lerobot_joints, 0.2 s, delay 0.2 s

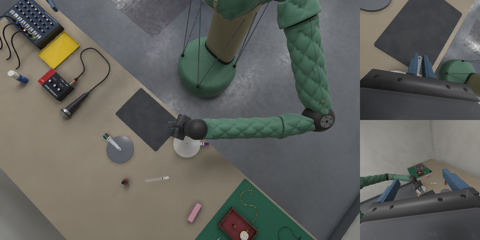R joints 44 42 -18 124 -75 53 -19, 674 -128 538, 23 97 -7, 97 -23 -3, 110. L joints 29 61 -43 115 -101 56 -27, 685 282 64, 26 -55 -79, -90 -43 0, 12. Torso joints 729. Camera 773 435 1071, -14 -13 -98, -72 69 1
{"right_j1.pos": 43.6, "right_j2.pos": 42.3, "right_j3.pos": -18.4, "right_j4.pos": 123.5, "right_j5.pos": -75.3, "right_j6.pos": 53.5, "right_j7.pos": -18.5, "right_grip.pos": 100, "left_j1.pos": 28.7, "left_j2.pos": 61.3, "left_j3.pos": -43.4, "left_j4.pos": 114.8, "left_j5.pos": -101.1, "left_j6.pos": 56.1, "left_j7.pos": -27.3, "left_grip.pos": 11, "t1.pos": 729.1}

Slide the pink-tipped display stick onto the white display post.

{"right_j1.pos": 43.6, "right_j2.pos": 42.3, "right_j3.pos": -18.4, "right_j4.pos": 123.4, "right_j5.pos": -75.2, "right_j6.pos": 53.5, "right_j7.pos": -18.6, "right_grip.pos": 100, "left_j1.pos": 22.1, "left_j2.pos": 70.0, "left_j3.pos": -39.5, "left_j4.pos": 115.4, "left_j5.pos": -104.7, "left_j6.pos": 47.6, "left_j7.pos": -14.9, "left_grip.pos": 0, "t1.pos": 729.0}
